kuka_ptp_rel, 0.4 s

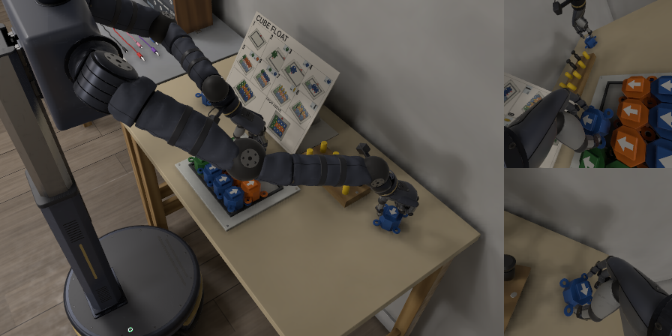R joints 49 40 -29 30 52 -42 -6, 656 -574 62, 0 0 -100, 95 -31 0, 41, tips 15 8 124, 15 85 126, 6 43 74, -10 41 66, -21 39 59. L joints 58 -2 -93 86 28 -63 56, 433 -193 81, -1 1 -100, -75 66 1, 33, tips 15 -14 124, 15 -79 125, 6 -44 63, -10 -43 56, -22 -42 51. Torso joints 836. Camera -75 -1062 1089, 34 58 -74, 86 -51 0

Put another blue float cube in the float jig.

R: PTP_REL {A1 1.43, A2 -2.06, A3 0.50, A4 -5.63, A5 1.31, A6 2.57, A7 -4.06}
R: GRIP(32.0)
R: SET_thumb({thumb_x 0.0, thumb_y 7.2, thumb_z 0.0})
R: SET_index({index_x 0.0, index_y -5.9, index_z 0.0})
R: SET_ring({ring_x 0.1, ring_y -1.0, ring_z 0.3})
L: PTP_REL {A1 -1.91, A2 1.70, A3 -0.95, A4 2.48, A5 -2.63, A6 -0.40, A7 1.46}
L: GRIP(17.9)
